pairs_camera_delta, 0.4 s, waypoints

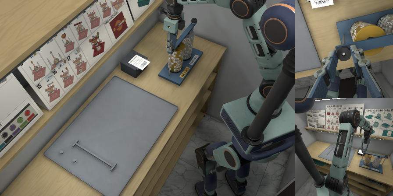R 122 -264 1430, 0 59 81, 50 -70 51, 31. Base. Camera 1252, 0 -59 -81

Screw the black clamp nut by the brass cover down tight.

position x=+0 y=+0 z=-1 rotation rx=+0.1 ry=+0.0 rz=-0.4 grip=+15 | base forward=+0 left=+0 turn_left=+0.0
